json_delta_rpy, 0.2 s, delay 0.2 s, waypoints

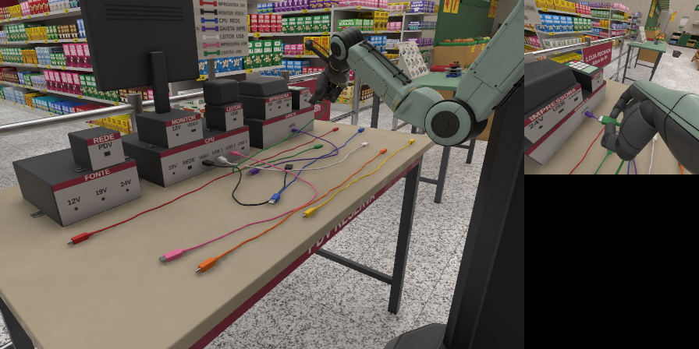R -104 -631 152, 9 -48 -87, -98 -20 1, 4, tips 24 39 128, 24 70 131, 8 54 76, -14 52 67. Base. Camera 879 -17 365, -70 -61 -37, -65 76 -3

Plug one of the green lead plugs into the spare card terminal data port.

{"arm": {"position": {"x": -94.4, "y": -28.0, "z": 0.0}, "rotation": {"roll": -0.2, "pitch": 0.5, "yaw": -11.0}, "grip": 0.00, "thumb": {"thumb_x": 2.0, "thumb_y": 20.6, "thumb_z": -10.4}, "index": {"index_x": 3.9, "index_y": -19.5, "index_z": -12.5}, "middle": {"middle_x": 0.0, "middle_y": 0.0, "middle_z": 0.1}, "ring": {"ring_x": 0.0, "ring_y": -0.8, "ring_z": -0.2}}, "base": {"forward": -0.1, "left": 0.0, "turn_left": 0.0}}
